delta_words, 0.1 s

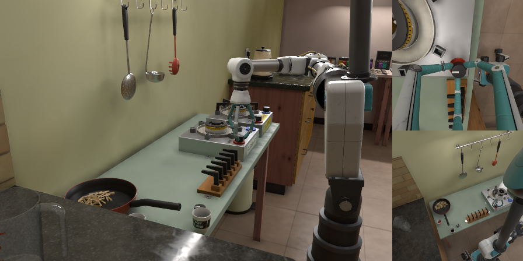R 188 483 1377, 1 100 -5, 62 -4 -79, 29, tips 0 -18 197, 19 11 198, -19 11 198. Camera 1357, 0 31 95, 100 -1 0

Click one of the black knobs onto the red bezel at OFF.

R right 0 tipaway 0 close 28t500515495i479488493m522487492
